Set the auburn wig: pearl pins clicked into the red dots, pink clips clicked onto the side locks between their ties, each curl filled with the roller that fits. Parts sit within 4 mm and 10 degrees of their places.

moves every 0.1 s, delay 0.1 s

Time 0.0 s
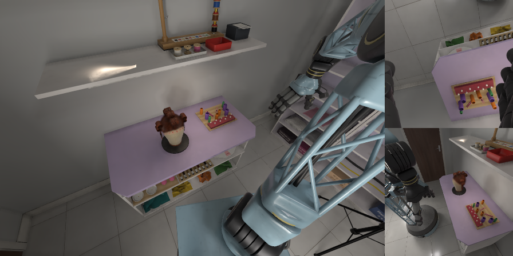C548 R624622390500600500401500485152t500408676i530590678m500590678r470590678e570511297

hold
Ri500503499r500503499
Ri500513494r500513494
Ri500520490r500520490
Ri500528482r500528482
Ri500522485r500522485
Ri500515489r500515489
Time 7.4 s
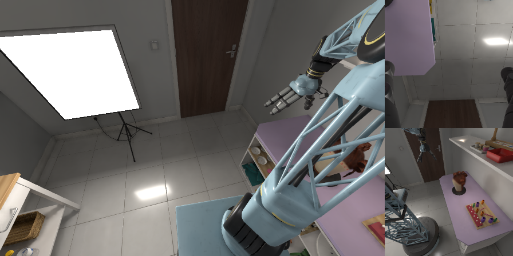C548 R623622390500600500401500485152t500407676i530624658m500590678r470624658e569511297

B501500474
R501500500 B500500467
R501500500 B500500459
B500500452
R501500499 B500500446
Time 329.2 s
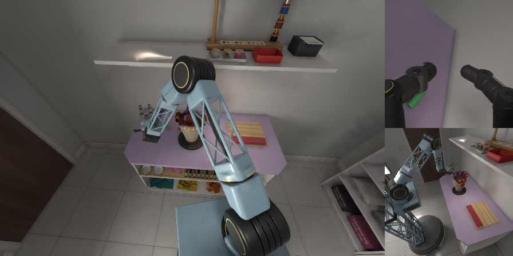C548 R417695437467550580496415552035t500470676i530624657m500528678r470625657e500562363

R535497519483518503500
R533502515484518503500
R529505514484518504500
R523511516485518505500e510505508
R516514519486518506500e522519522
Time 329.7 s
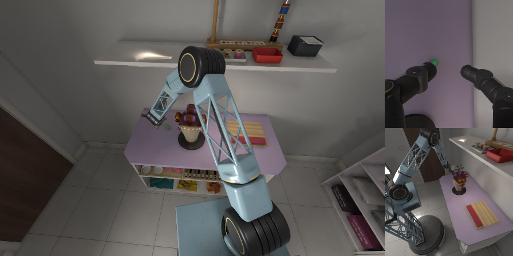C548 R435695448486573567522436574035t500470676i530624657m500528678r470625657e504555360

R512518521486518507500e524527527
R508519520486518508500e520529526
R505519518486518508500
R504520519486518509500
R503521518486518510500
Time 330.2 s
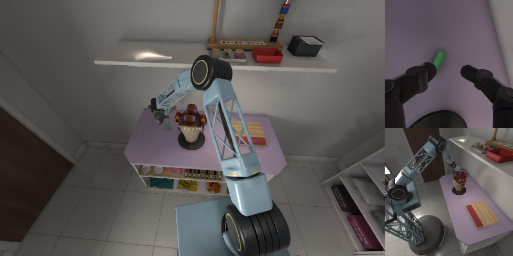C548 R441705459495587549555462574035t500470676i530624657m500528678r470625657e515569373

R502521516486518510500
R501520512488517510500
R501519509489515509500
R501516506491512508500
R501514504493510507500
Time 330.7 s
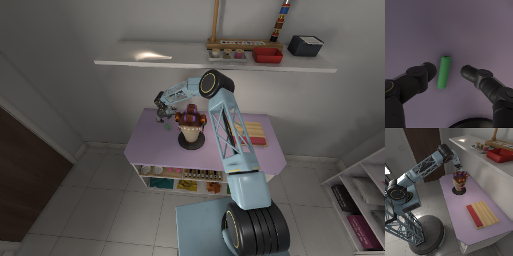C548 R442716466491595528581491558035t500470676i530624657m500528678r470625657e524588384

R500509502496506505500
R500504500498502502500
R500500500
hold
hold
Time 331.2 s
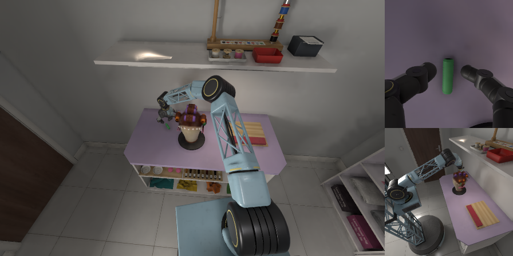C548 R442720467487597522587501550035t500470676i530624657m500528678r470625657e527595386

R500505501
R500514501
R499519501
R499518501
R499514501
R500511501
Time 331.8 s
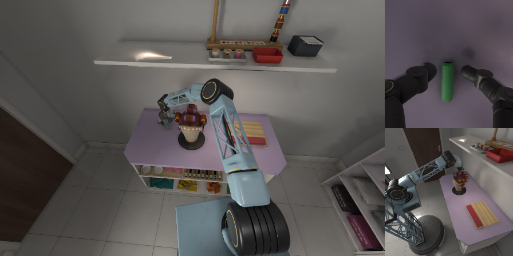C548 R441727467487597522587501550035t500470676i530624657m500528678r470625657e525600387

R500508500500499500500
R500503500
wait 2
Rt500502500m500498500
Rt500505500m500495500
hold
